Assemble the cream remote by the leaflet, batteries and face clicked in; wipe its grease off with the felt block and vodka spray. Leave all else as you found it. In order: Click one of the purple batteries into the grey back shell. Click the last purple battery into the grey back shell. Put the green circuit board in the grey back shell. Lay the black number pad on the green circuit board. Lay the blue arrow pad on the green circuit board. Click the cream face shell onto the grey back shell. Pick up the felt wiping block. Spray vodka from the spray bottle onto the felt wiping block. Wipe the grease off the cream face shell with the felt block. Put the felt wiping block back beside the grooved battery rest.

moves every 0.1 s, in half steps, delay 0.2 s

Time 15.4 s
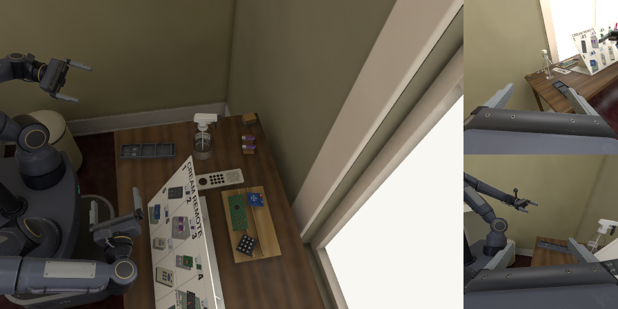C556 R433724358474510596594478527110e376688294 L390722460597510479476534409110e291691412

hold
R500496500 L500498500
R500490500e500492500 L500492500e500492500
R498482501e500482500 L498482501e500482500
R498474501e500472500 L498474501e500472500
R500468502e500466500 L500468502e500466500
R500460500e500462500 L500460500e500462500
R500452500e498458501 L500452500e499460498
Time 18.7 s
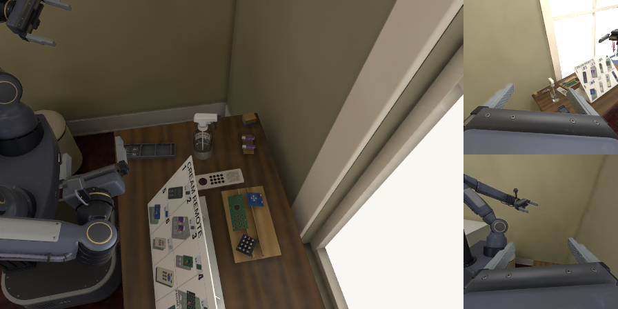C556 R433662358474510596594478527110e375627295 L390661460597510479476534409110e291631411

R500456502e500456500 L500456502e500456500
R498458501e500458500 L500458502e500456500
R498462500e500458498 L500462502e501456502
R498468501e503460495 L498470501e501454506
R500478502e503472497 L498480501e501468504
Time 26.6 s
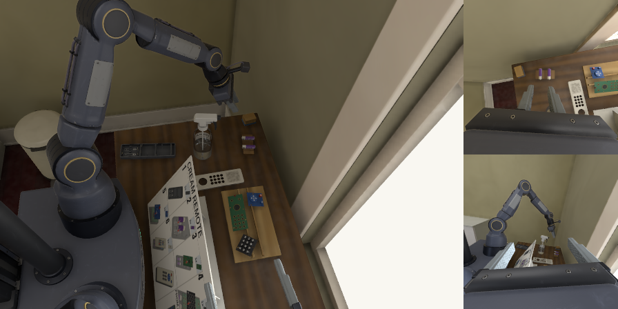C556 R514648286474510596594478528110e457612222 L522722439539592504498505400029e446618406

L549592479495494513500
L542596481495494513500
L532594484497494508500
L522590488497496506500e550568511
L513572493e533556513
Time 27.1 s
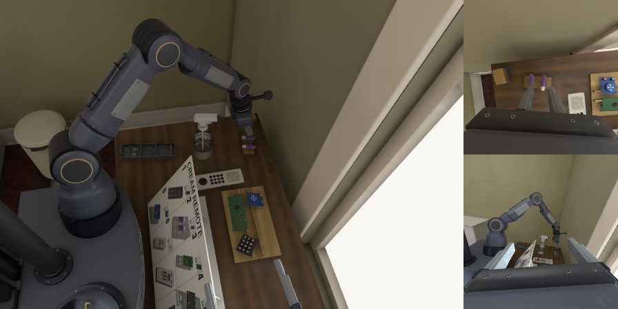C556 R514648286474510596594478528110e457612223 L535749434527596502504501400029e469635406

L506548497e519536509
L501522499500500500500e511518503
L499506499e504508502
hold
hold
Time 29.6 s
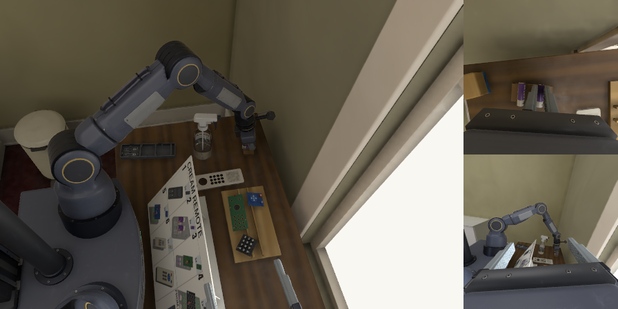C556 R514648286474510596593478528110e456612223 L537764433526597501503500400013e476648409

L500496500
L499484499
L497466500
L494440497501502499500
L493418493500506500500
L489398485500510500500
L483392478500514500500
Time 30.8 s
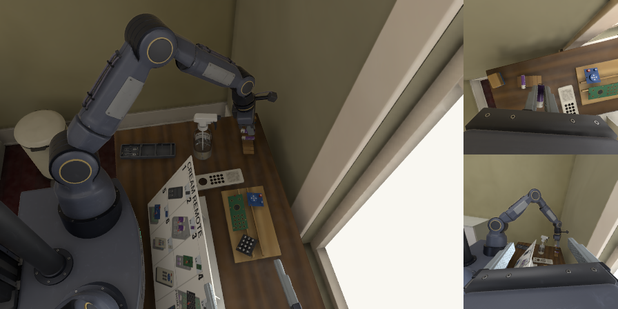C556 R514648286474510596593478528110e457612222 L531729425526596496483500401013e458622402

L455460454500540500500
L455470457500538500500
L454478461499538501500
L453482464499538501500
L453488467500538500500
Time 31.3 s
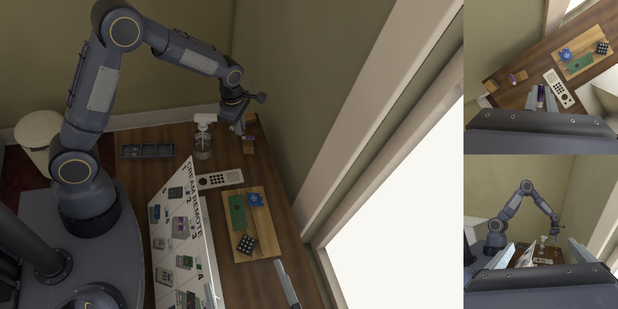C556 R514648286474510596593478528110e457612222 L518717412522597487447500415013e445614401

L452492468500540500500
L452494471500540500500
L452498474499540501500
L453500475500538500500
L451504477500538500500
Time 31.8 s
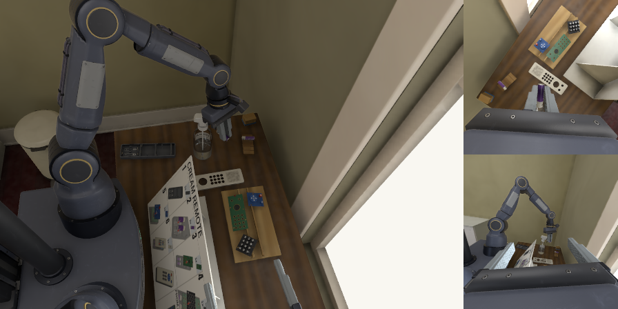C556 R514648286474510596593478528110e457612222 L508715405517597480423501436013e437611401

L449506479500540500500
L450510484499540501500
L451510488500540500500
L452512489500538500500
L451514491501538501500
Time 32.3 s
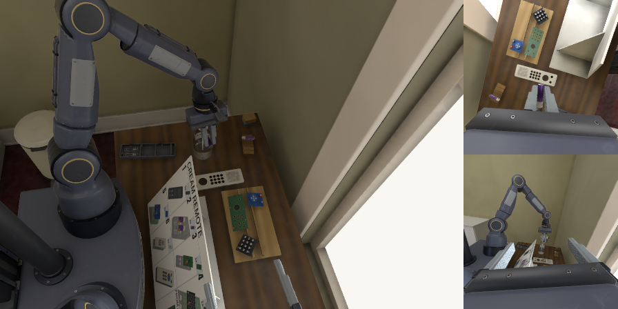C556 R514648286474510596593478528110e457612222 L495717400509597475406500467013e431609401

L451516494501538501500
L451516496500538500500
L448518499499540501500
L449520501500540500500
L450522505500538500500
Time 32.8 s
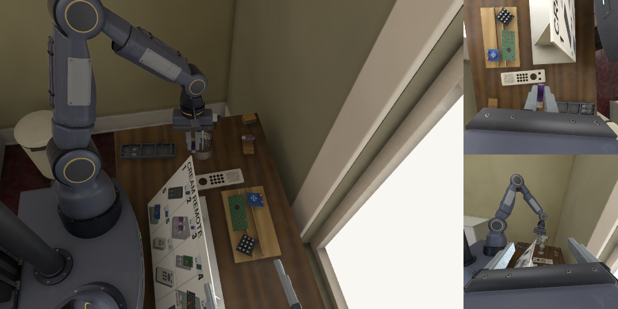C556 R514648286474510596593478528110e457612222 L483721398500597474400500501013e429609401

L450522508500538500500
L450522511500540500500
L449524512500540500500
L448526515500540500500
L447528516501540501500
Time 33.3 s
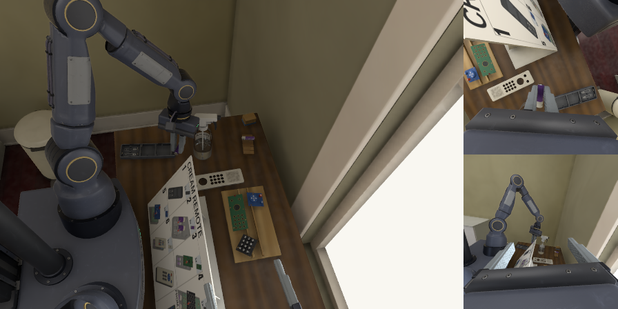C556 R514648286474510596593478528110e457612222 L469728400490597476408500539013e427610402

L450528519501538501500
L450528522500538500500
L449528525500538500500
L449530528500540500500
L449532530500540500500e499514523
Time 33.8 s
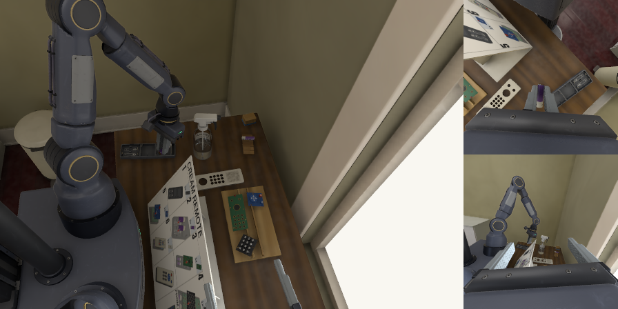C556 R514648286474510596593478528110e457612222 L457735405483597480425500566013e428611405

L449534533500538500500
L449536536501540499500
L450536537503540500500
L449536539501538501500
L447540543500538500500
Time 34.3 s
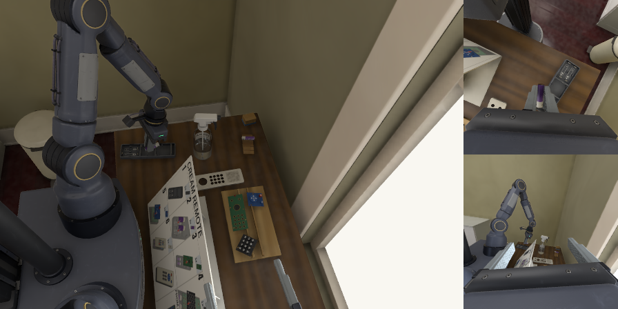C556 R514648286474510596593478528110e457612222 L445744413478597487453501588013e429616411

L450542546500538500500
L451542545500538500500
L462536535501530499500
L473530524501520499500
L487516512501510501500
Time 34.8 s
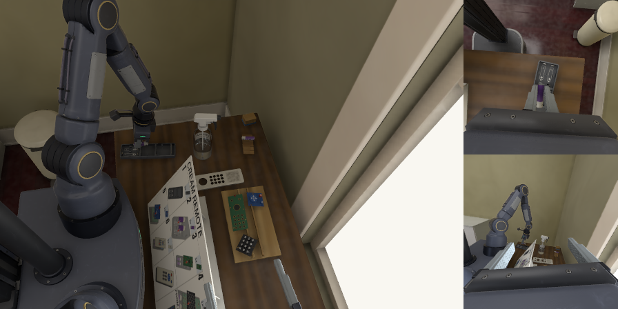C556 R514648286474510596593478528110e457612222 L431756425475597496487501599013e431623419

hold
hold
hold
L482504498
L466512499500498497500
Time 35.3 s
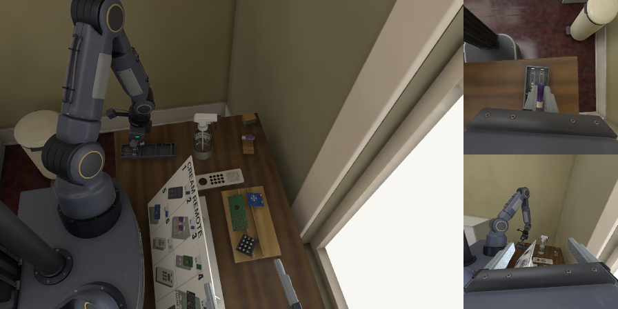C556 R514648286474510596593478528110e457612222 L430758427474596498492500600013e432624421

L459520497
L465524497
L479524498
L492520500
hold
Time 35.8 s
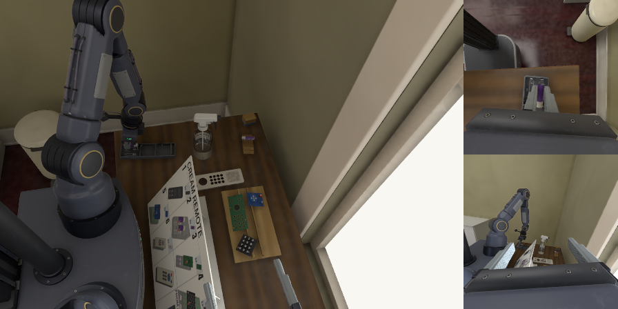C556 R514648286474510596593478528110e457612222 L422762426475597497491500600013e433628424

L500504500
hold
hold
L499500499500500500510
L499500499500500500506
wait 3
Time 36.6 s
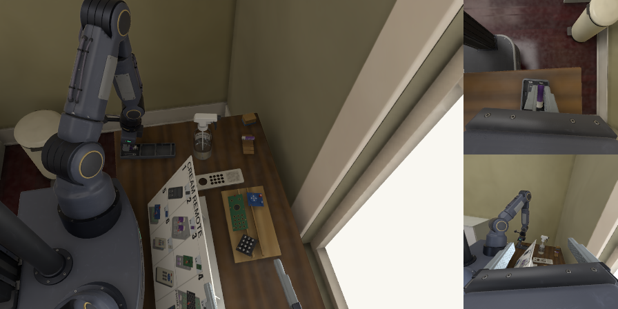C556 R514648286474510596593478528110e457612222 L422764426475597498491500600013e435629425

hold
L497498500
L497492500
L497486500
L499482499
L499484499
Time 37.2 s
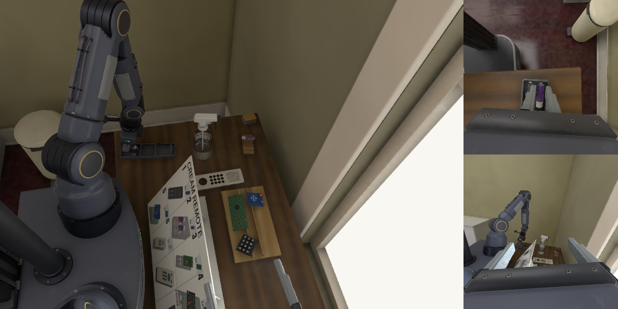C556 R514648286474510596593478528110e457612222 L422763426475597498491500600019e433628424

L499490499
hold
hold
L499498501500500500481
hold
hold
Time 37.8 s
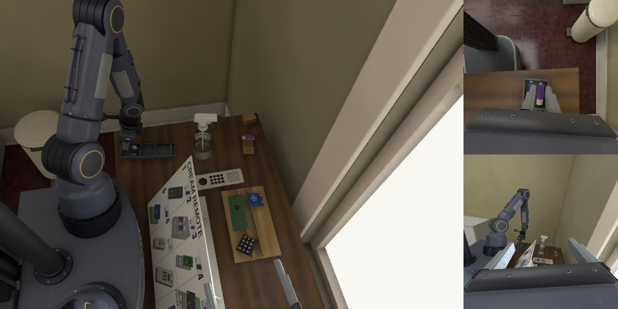C556 R514648286474510596593478528110e457612222 L422761426475597498491500600019e432626423

L499500499
hold
hold
hold
L506502500
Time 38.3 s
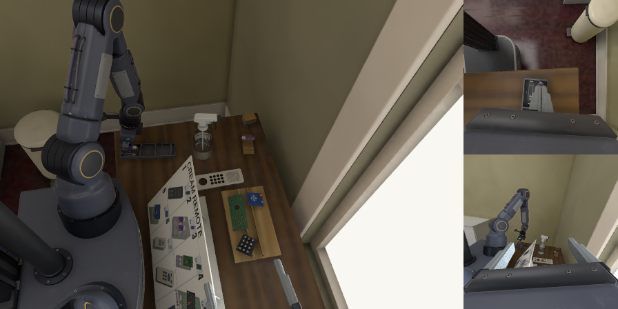C556 R514648286474510596593478528110e457612222 L422761426474597498491500600000e432626423

L511508500
L510516499
L501520499
L499522499
L499524499
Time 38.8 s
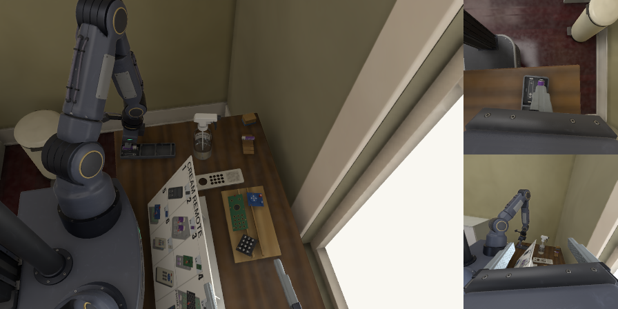C556 R514648286474510596593478528110e457612222 L424763426474597498491500600000e435629424

L500530500
L500536500
L500502503500500500510
L500502503500500500505
hold
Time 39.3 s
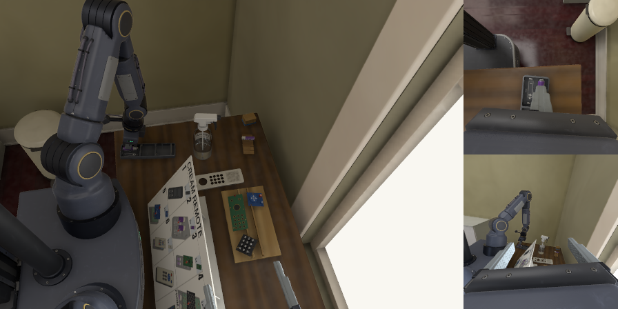C556 R513648286474510596594478528110e457612222 L424764426474597499491499600000e436629424

hold
hold
hold
L494504497497500500500
L495504494
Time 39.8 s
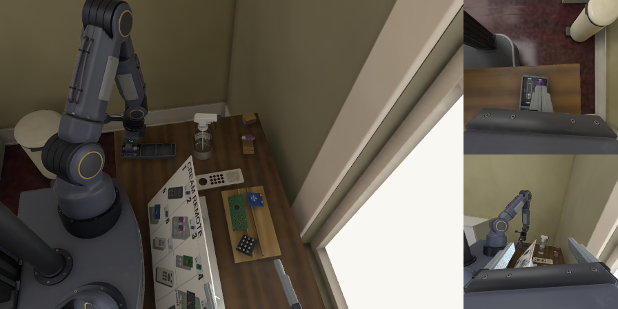C556 R514648286474510596593478528110e457612222 L424764427474597499491499600000e436629424

L495504494497500500500
hold
hold
hold
L497490500500500500528
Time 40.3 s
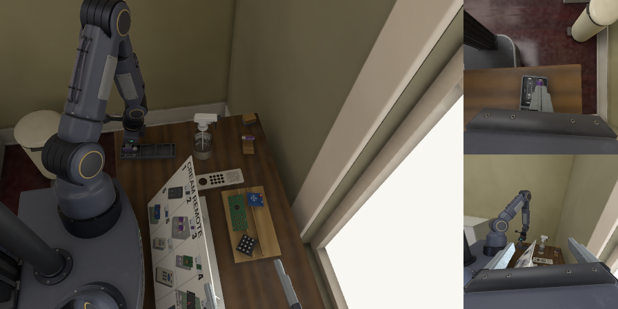C556 R514648286474510596593478528110e457612222 L424764427474597497491500600000e435629424

L498476504500498500500
L510466523500486500500
L522462542500474500500
L533468557499466499500
L537476558499462499500
L539486557500462500500
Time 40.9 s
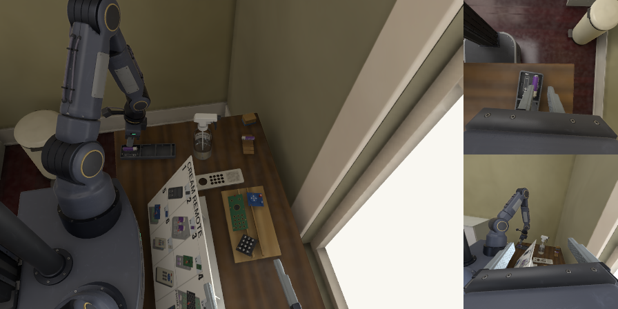C556 R514648286474510596593478528110e457612222 L428756434475597493476500597028e427625422

L540488556500460500500
L537490550500462500500
L536492548500462500500
L539494546500462500500
L542494546500460500500
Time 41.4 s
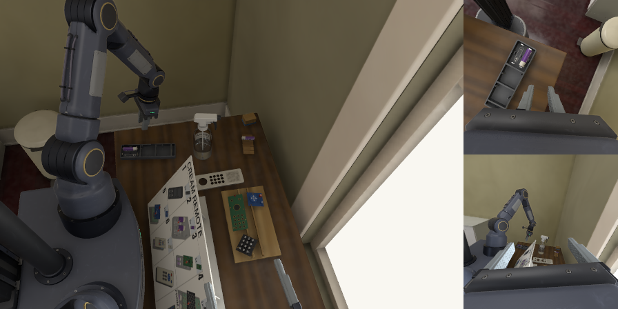C556 R514648286474510596593478528110e457612222 L437753447478596485447501585028e428629426

L542494540500462500500
L539494537501462499500
L540496534501462499500
L541496533500462500500
L543496529500462500500
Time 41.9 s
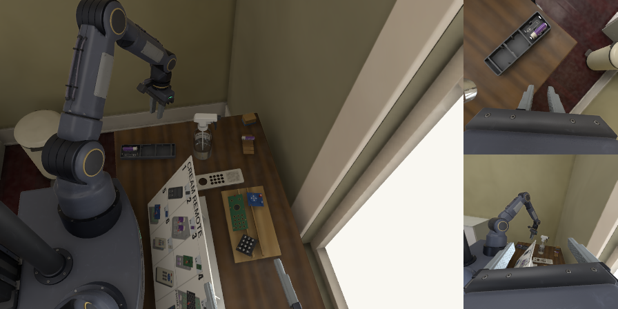C556 R514648286474510596593478528110e457612222 L450752459485596478419501558028e431635430

L543496526501462501500
L544496525501462501500
L544498522500462500500
L544498519501462499500
L545498516501462499500
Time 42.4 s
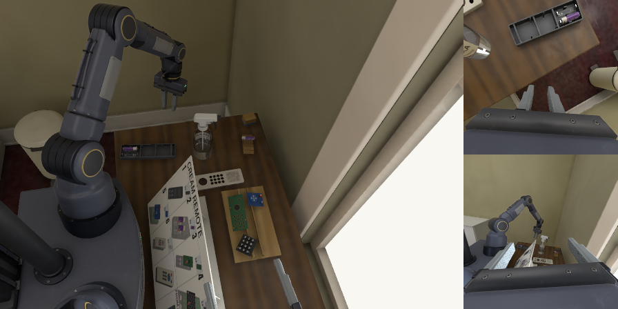C556 R514648286474510596594478528110e457612222 L460752466492596475405500530028e436641433

L546498515500462500500
L546500512500462500500e512518508
L548500508500462500500
L548498505501462499500
L550498501501462499500
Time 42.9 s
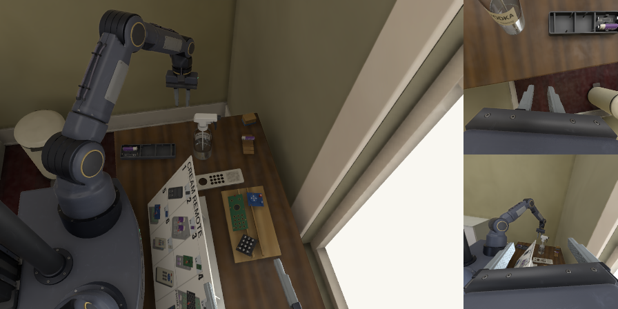C556 R514647286474510596593478528110e457612222 L474752470502596473400500493028e441645434

L548498499500462500500
L547500498500462500500
L550500495500460500500
L549500491500462500500
L549500491500462500500
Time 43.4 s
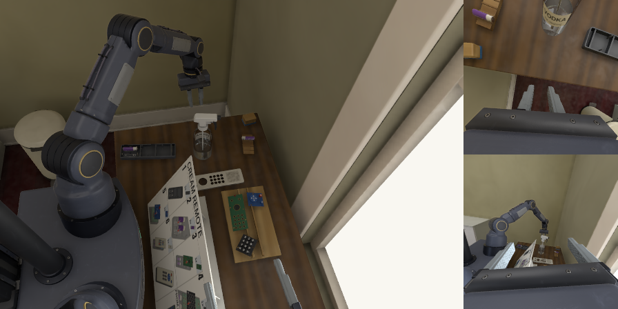C556 R514648286474510596593478528110e457612222 L487752470511596476409500459028e446647433

L550500487501462499500
L550500484501462499500
L550500481500462500500
L552502480500462500500
L552502477500462500500
